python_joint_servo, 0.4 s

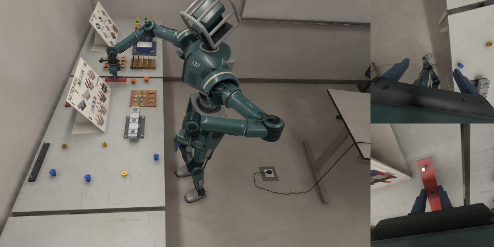R joints 85 62 -114 67 -80 62 -161, 483 -494 909, 1 0 -100, -26 -96 -1, 29. L joints 65 106 -64 134 -84 86 -101, 262 402 1090, 0 0 -100, 77 -64 0, 110. Torso joints 501. Base. Camera 556 998 1970, -28 -63 -72, -94 33 7
right.servo_j([1.477, 1.075, -1.992, 1.175, -1.404, 1.076, -2.806])
right.gripper.move(0.029)
left.servo_j([1.134, 1.856, -1.116, 2.344, -1.464, 1.508, -1.754])
left.gripper.move(0.110)
torso.move(0.501)
base.move(0.000, 0.000, 0.000)

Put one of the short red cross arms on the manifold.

right.servo_j([1.631, 1.137, -1.971, 1.555, -1.538, 1.213, -2.467])
right.gripper.move(0.018)
